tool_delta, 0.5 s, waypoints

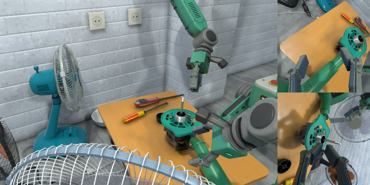R 192 365 730, -30 54 -78, -39 -82 -42, 8. L 140 387 452, -44 70 56, 22 -52 82, 70. Base. Camera 788, 0 46 89, 100 0 0

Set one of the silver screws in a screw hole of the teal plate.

R515510506485498541492 L500500500500500500500 B500500500
